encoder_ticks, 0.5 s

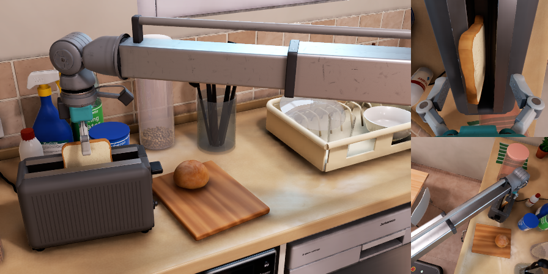R joints 38 279 275 0 -90 -28, 868 -632 203, 0 0 -100, 17 99 0, 70. Torso joints 818. Camera 1008 249 667, -38 -80 -46, -91 42 0
2477,279,275,2049,1024,1729,70,818

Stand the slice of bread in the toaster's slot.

2477,279,275,2049,1024,1729,70,838
